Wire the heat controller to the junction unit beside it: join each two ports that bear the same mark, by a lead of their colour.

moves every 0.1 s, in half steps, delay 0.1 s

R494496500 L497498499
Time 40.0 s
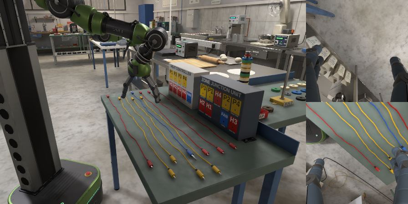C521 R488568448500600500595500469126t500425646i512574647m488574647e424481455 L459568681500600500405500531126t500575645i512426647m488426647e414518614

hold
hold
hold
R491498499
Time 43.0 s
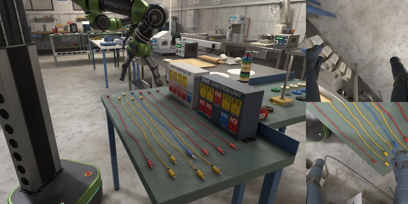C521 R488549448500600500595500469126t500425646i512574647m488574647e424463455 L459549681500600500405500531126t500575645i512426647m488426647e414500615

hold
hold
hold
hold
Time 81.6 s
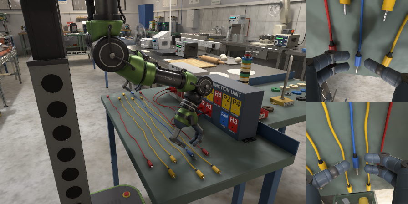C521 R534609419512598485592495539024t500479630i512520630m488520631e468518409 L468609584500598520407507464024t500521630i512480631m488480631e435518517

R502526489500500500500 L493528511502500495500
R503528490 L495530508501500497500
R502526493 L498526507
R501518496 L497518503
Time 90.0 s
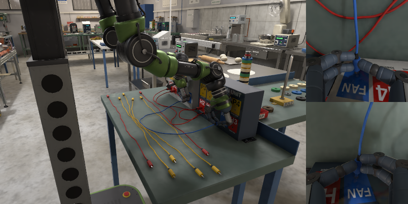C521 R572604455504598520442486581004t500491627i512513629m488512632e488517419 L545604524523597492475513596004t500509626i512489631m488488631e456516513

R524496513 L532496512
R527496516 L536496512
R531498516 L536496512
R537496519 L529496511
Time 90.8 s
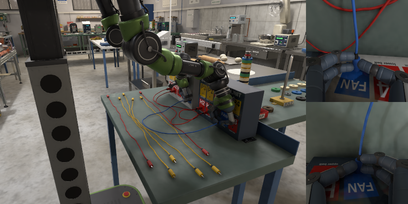C521 R575604456503598520442486581004t500492627i512514629m488512632e493516422 L547604525523597492475513596004t500509626i512489631m488488631e461514513

R506498504 L495496498
R501498502 L495496498
R496498501
R496498501
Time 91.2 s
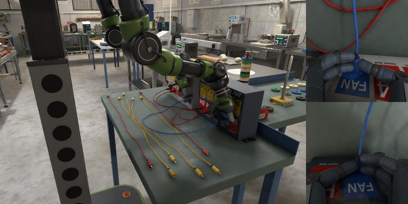C521 R575604456504598520443486581004t500492627i512514629m488512632e492516421 L547604525523597492475514596004t500509626i512489631m488489631e459515513

R496498501
hold
hold
Ri500485492 Lt500483487
Rt500512490i500490495m500486490 Lt500488492i500512492m500513491
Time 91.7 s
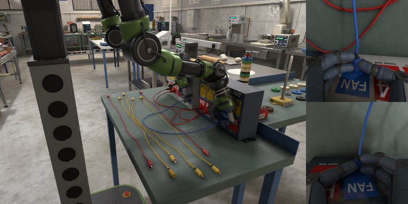C521 R575604456504598520443486581004t500492627i512514629m488512632e491517420 L547604525523597492475514596004t500509626i512489631m488489631e458515513

Rt500499498i500499499m500498496 L497498499t500501499i500501497m500501496
Rt500489502i500505501m500507498 Lt500510503i500492499m500493499
Rt500487503i500507502m500509499 Lt500512503i500491499m500491499
Rt500487503i500507502m500509500 Lt500512504i500491501
Rt500495501i500503501m500504500 Lt500505502i500496501
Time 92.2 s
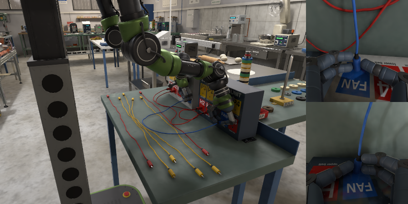C521 R574604456504598520442486580016t500483628i512517629m488516630e491517420 L547604525523597492475514596016t500517628i512484630m488484630e458515513

Rm500501500 Lt500501500
Rt500501500
Rt500501500 Li500501500
R498498501t500501500 L498498501t500499500
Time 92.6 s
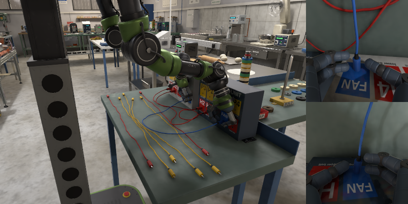C521 R575604456504598520442486580025t500479629i512520630m488520630e491517420 L547604525523597492475514596025t500522629i512480631m488480630e458515513

Lm500501500
R497496499 L498498501
R490488495500502500500 L489490498500498500500
R477480489500506500500 L475480496500494500500
R467474484500516500500 L461472497500484500500
R461470480498528501500 L451470501501474502500
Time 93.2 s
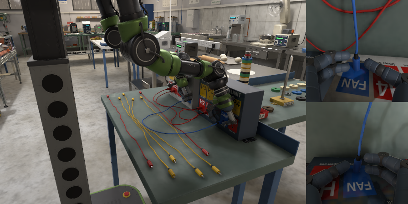C521 R574603456504598520443486581024t500479629i512520630m488520630e489517420 L546603525523597493474514596024t500521629i512480631m488480630e456516513

R458470477497538499500 L444470510501464502500
R456470473497546499500 L437472519499458503500
R455474469497548499500 L431474531499454503500
R458478466498550501500 L428478541499454503500
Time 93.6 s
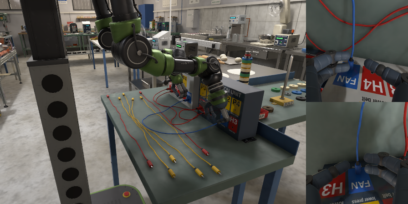C521 R567598452508598518459487590024t500479629i512520630m488520630e483518416 L537598526523597497458513590024t500521629i512480631m488480630e449517513

R457482464496550501500 L424482549501454504500
R461486463496550501500 L422486556501454504500
R463490462496548501500 L421490563501454504500
R465494462496548501500 L421494569501454504500
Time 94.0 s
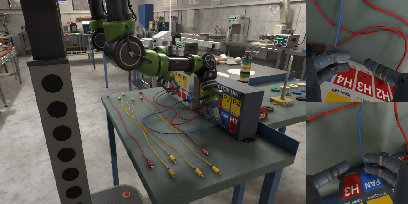C521 R560595446513598513486488598024t500479629i512520630m488520630e478518414 L525595534522597503436513575024t500521629i512480631m488480630e440518514

R467498461496548501500 L418500574501454504500
R469502460496550501500 L421502577501454504500
R471506461497550499500 L420506580501454504500
R473508461497550499500 L423508581501454504500
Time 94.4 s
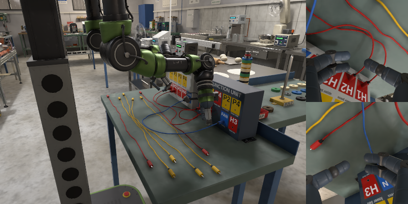C521 R555594440515599508513490599024t500479629i512520630m488520630e475519412 L512594546519598508418511556024t500521629i512480631m488480630e434519514

R475512460496550499500 L425512580501454504500
R478514461496550501500 L427514581501452504500
R480516463496548501500 L431516580503452503500
R483518464498548501500 L435518579503454503500
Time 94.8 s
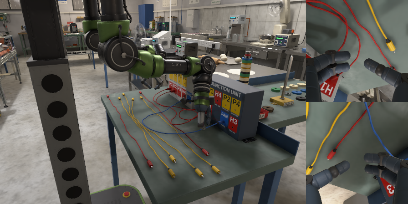C521 R551596433517598501541492591024t500479629i512520630m488520630e474519411 L500596559514598513406509533024t500521629i512480631m488480630e432519513

R485522465497548499500 L440520575501454504500
R486524467496550499500 L445522571501454504500
R489526470496550499500 L451526564501454504500
R492526473496550501500 L455526559501454504500
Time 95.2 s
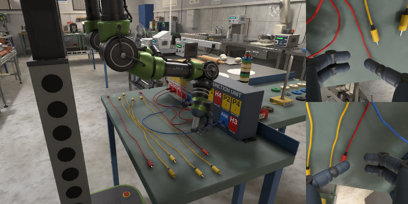C521 R549600428517598495564493576024t500479629i512520630m488520630e475519412 L490600572509598516401508507024t500521629i512480631m488480630e434519515

R495528474498548501500 L463528550501454504500
R496526478498546501500 L470526541501456502500
R498524482498540501500 L479524529501462502500
R500520487497534499500 L485520523503468501500
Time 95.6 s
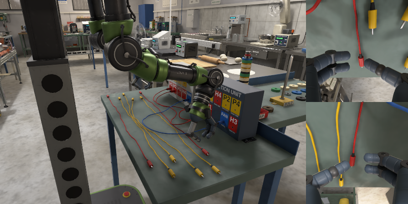C521 R548604423514598489583494556024t500479629i512520630m488520630e478518413 L484604581503598518402506481024t500521629i512480631m488480630e439518520

R501516491497526499500 L490516512501476502500
R500512494500518500500 L494512506501484502500
R499506496500510500500 L496506501501490502500
hold
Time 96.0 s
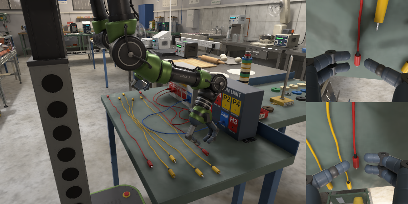C521 R548608422512598485591495541024t500479629i512520630m488520630e481518413 L481608584499598519406505466024t500521629i512480631m488480630e443518524

hold
hold
R501502496 L497500503
R502504493 L496504508
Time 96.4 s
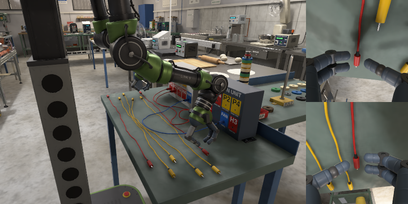C521 R548608421512598485592495539024t500479629i512520630m488520630e481518413 L481608584498598519407505464024t500521629i512480631m488480630e443517524

R504510488 L495508510
R504514488500498500500 L496514512
R504522488 L495522510
R502528489 L497528510
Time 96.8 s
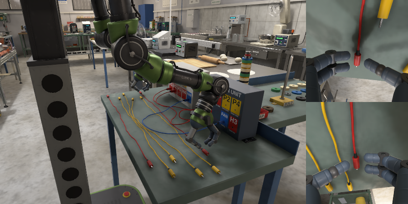C521 R549610420512598485592495540024t500479629i512520630m488520630e482518414 L481610586498598519407505464024t500521629i512480631m488480630e444517525

R501530491 L496530508499500498500
R502526493 L498526505
R501516496 L496518501
hold
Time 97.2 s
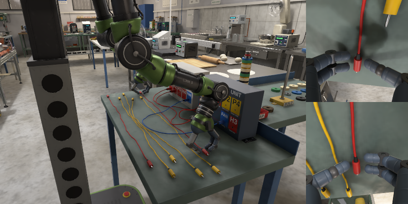C521 R549614419512598485591495540024t500479629i512520630m488520630e485518414 L481614587498598519407505464023t500520629i512480631m488480630e446516528

R499506498
hold
Rt500498502 Lt500502502
hold
Rt500503502i500495501m500496501 Lt500497501i500505500m500504500
Ri500495500
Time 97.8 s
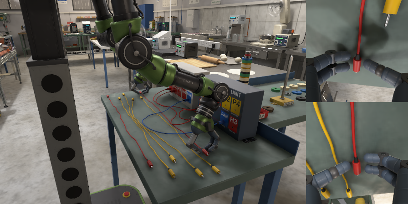C521 R549614418512598485591495540023t500480628i512520630m488520630e486518414 L480614587498598518407505464022t500520628i512481630m488480630e447516529

Rt500503501i500495500m500495500 Li500505500m500504500
Rt500504501i500495500m500495500 L500504500t500497502i500504501m500504501
Ri500495500m500495500 Lt500497502i500504501m500504501
Rt500503501i500496500m500495500 Li500504500m500505500
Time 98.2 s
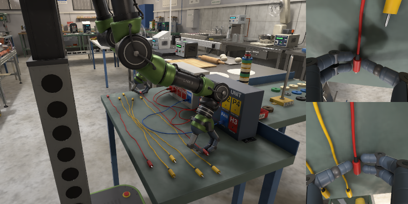C521 R549614418512598485591495540013t500484628i512514630m488515631e486518414 L480615587498598518407505464013t500516628i512486630m488485630e447516529

Ri500496501m500497500 Lt500501501i500505500m500505499
Rt500500501i500499500m500498499 Lt500499500i500501500m500502499
Rt500504498i500497498m500496497 Lt500495497i500503498m500503497
Rt500508496i500495497m500493496 Lt500491495i500505497m500506496
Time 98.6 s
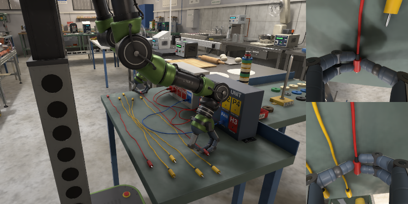C521 R550614418512598485591495540008t500486629i512511630m488512631e486518414 L481614588499598519407505464008t500514628i512489630m488488631e447516529

Rt500509495i500494497m500493496
Ri500494497m500492496 Li500506498
Lm500506497
hold
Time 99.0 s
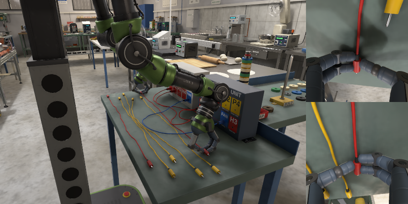C521 R550615418512598485591495540006t500488627i512510629m488512630e486518414 L481615588499598519407505464006t500512627i512489629m488489630e447516529

hold
R497492499 L497492499
R493482498 L497482497500502500500
R478470493500494500500t500506497i500495498m500494497 L482470485500506500500
R459460485500488500500t500505498i500496499m500495498 L466460472500514500500t500495498i500504498m500505498
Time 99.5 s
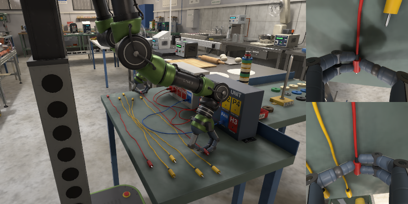C521 R549614418512598485591495540006t500488627i512510629m488511630e485518414 L481614588499598519407506464006t500512627i512489630m488489630e446517528

R440452481502474499500 L452452456500526500500
R433446479502464499500 L449444446499538498500
R438442482504454499500m500494497 L455442440499546498500
R448442487504452499500t500507497i500494497m500493497 L468442439499548498500t500494497i500505497m500506497
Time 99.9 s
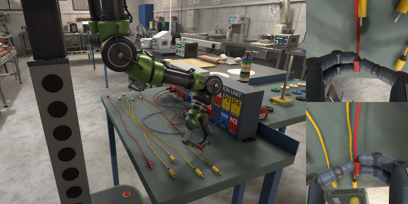C521 R542607416514598488586494550006t500488628i512510630m488512631e472519411 L475607582501598518403506476007t500512628i512489630m488488630e436518518

R459446493502450499500t500506497i500495497m500494497 L483446440499550498500t500493496i500506497m500507497
R470450500502450499500t500507497i500494497m500493497 L495450440499550496500t500492496
R483456506502450499500t500506497i500495498m500494497 L509456442499550496500i500507497
R491460510502450499500 L519460442499550496500t500495498i500505498m500505498
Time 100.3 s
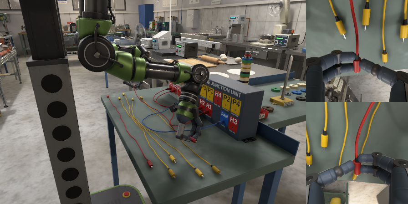C521 R534598415517598494569493572006t500488628i512510630m488511631e458517406 L471598572507598516400507503006t500512627i512489630m488489630e424518506

R501468515502450499500 L532466442499550498500
R509474520504450499500 L541472443499550498500
R521482524504450499500 L553482447499550496500
R532488529504450499500 L563488450497550497500t500494497
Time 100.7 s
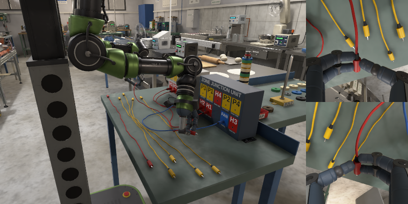C521 R534592417518598500546492589006t500488628i512510631m488511631e453516404 L475592562513598513405508531006t500512628i512489630m488489631e416516502

R539496533502452499500 L572496453497550497500
R546502534502452499500 L580502456497550497500
R554510538504450499500 L584510461499550496500
R558516538504450499500 L587516464499550496500
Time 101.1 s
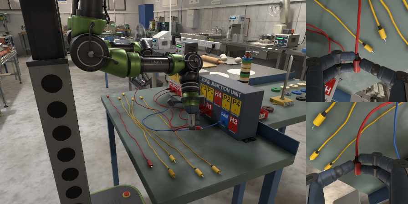C521 R540591422517598507519490598006t500488628i512510631m488511631e456516404 L487591554517598507418510556006t500512628i512489631m488488631e415517506

R563522539504450499500 L592522467499550496500
R565526540504450499500 L594526471497550497500
R568530541504450499500i500495497 L596530476497550497500i500506497m500507497
R567532540503452497500t500507496i500494496m500493496 L593532481497550497500t500493496i500507496m500507496
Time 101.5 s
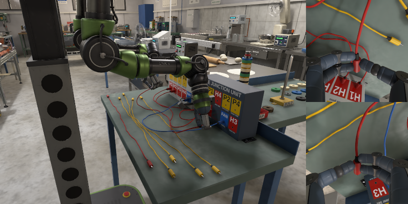C521 R550594429514598513491488599006t500488628i512510631m488511631e463518407 L502594549520598501437511577006t500512628i512489631m488488631e421518510

R564532536503452497500t500508495i500493496m500492496 L587532488499548496500t500492495m500508495
R561532533503456497500t500509495 L578530491499544496500t500491495
R558528530502464499500 L569528496499536496500m500508496
R552526526502476499500 L560526502499526496500
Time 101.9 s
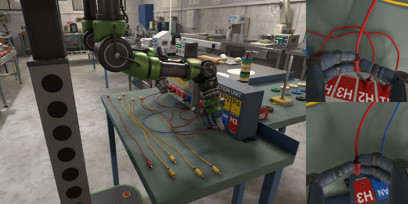C521 R561600436511598518464487592006t500488628i512510630m488511631e472519410 L517599546520598495461513591006t500512628i512489630m488489631e432519513

R541520519502486499500 L548520504
R528514513t500505497i500495498m500494497 L534514505t500495497i500505497m500506497
R515506507 L518508504
hold
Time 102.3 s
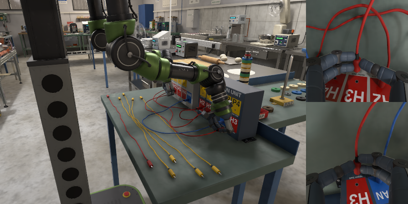C521 R569604439509598520454486588006t500488628i512510630m488511631e480518413 L526603546521597492472514595006t500512628i512489630m488489631e439518515

R500500500t500506497
hold
hold
hold
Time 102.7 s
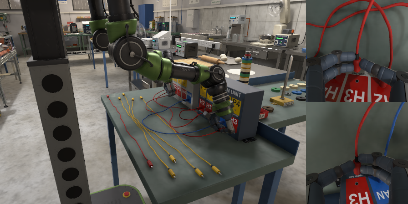C521 R570604440509597521454486588006t500488628i512510631m488511631e481518414 L527604547521597492472514595006t500512628i512489630m488489631e441518516

hold
hold
L497498499
hold
hold
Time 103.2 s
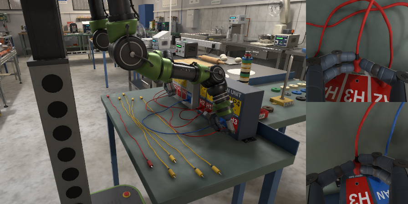C521 R570604440509597521454486588006t500488628i512510631m488511631e481518414 L527604547521597492472514595006t500512628i512489630m488489631e441518516

R504498501498500501500t500510494i500492495m500491495 L505498502501502502500t500490494i500508495m500509495
R511498502497500503500t500514490i500488493m500487492 L510500505t500486491i500512493m500512493
R519498506498500505500t500515490 L518500508499502503500
R524498508498500505500t500514491i500488493 L520502510499502503500m500513492
R522500509 L523500511t500487492
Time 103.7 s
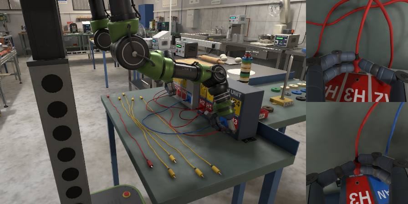C521 R571604440508598519454486588004t500489627i512510630m488511631e483518415 L528604547520598492473514595005t500511627i512489630m488489631e443518516

R522498509499500503500 L523498511
R517498507 L520498510
R517496507 L518498508
R515498507 L517498507
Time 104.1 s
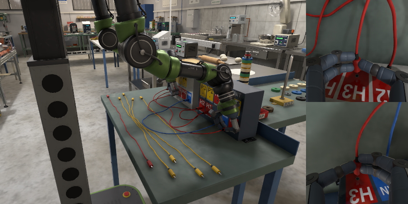C521 R575604442506598519455486588004t500490627i512510630m488511631e488517417 L532604549519598491473514595004t500510627i512489631m488489631e447517517

R517498507 L517498507
R518498508 L517498507
R517500507 L517498507500500500500
R520498508t500515490i500486492m500485491 L520498508t500485490i500514491m500515491
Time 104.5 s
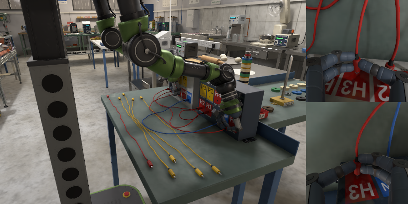C521 R578604443505598519455486588004t500490627i512510630m488511631e491517418 L535604550519598491473514595004t500510626i512489631m488489631e451517518

R522498509t500516488i500484490m500483489 L525498510t500484488i500516490m500516490
R527498511t500518486i500483489m500481488 L527498511t500482487i500518489m500518489
R530498513 L530498513m500518488
Rt500517488 L529496511
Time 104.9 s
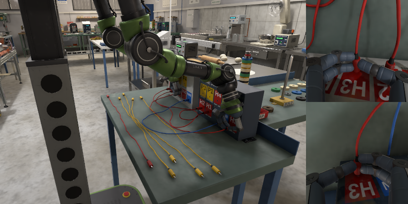C521 R579604443505598518455486588003t500491626i512510630m488512631e494516419 L536604551518598491473514595004t500509625i512489630m488488631e453516519

L522498509
R512496504 L512496504
R503496501 L504496501
R497496499 L499496498
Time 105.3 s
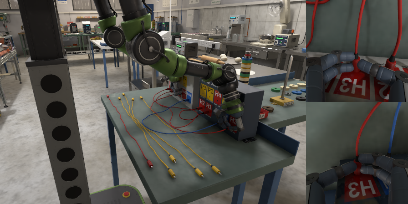C521 R580604443505598518455486588003t500491626i512510630m488512631e495516420 L537604551519598491473514595004t500509626i512489631m488488631e454516519

R492496496 L494496496
hold
L495496498
Rt500516489i500484490m500482489 L495496498
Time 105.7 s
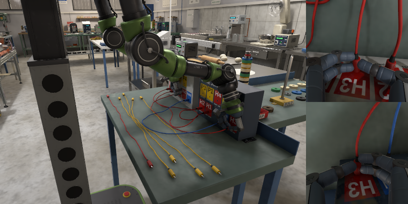C521 R580604443506598519455486588003t500491626i512510630m488511631e493516419 L537604551519598491473514595004t500509626i512489631m488489631e452516519

Rt500513492i500487492m500485491
Rt500515490i500485491m500484490
R495498498t500517488i500484490m500482489
Rt500515490i500486491m500484490 Lt500485489i500516489m500516489
Rt500505496i500495495m500494494 Lt500495496i500506494m500507494
R495500498t500493502i500506499m500504498 L497498497t500507502i500495499m500496499
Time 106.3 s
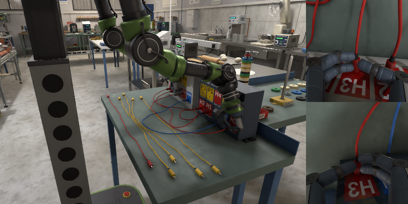C521 R580604443506598519455486588003t500490626i512510630m488511631e492516419 L537604551519598491473514595004t500509626i512489631m488489631e452516519

Rt500489503i500510500m500508499 Lt500511504i500491500m500492500
Rt500488504i500510501m500509500 Lt500512504i500490501m500491501
R500498500i500506501 Li500494501
Rt500498501m500502501 Lt500503500i500498500m500497500
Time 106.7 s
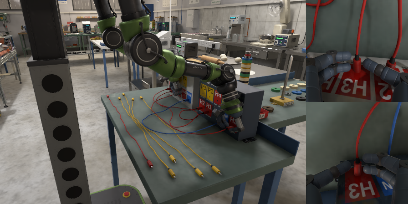C521 R579604443506598519455486588023t500480629i512519630m488519630e492516418 L536604550519598491473514595023t500521630i512481631m488481631e452516519

Lt500499500
hold
L498498501t500499500
R498500501 L498498501
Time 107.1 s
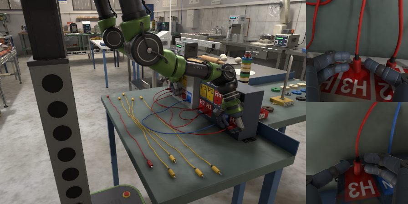C521 R579604443506598519455486588024t500479630i512520630m488520631e493516419 L536604551519598491473514595024t500521630i512480631m488480631e452516519

R500500500
R495494498 L493494498
R483486493500502500500 L482486496500496500500
R468478488500508500500 L468478493500488500500
R458472483498518501500 L456472490501478502500
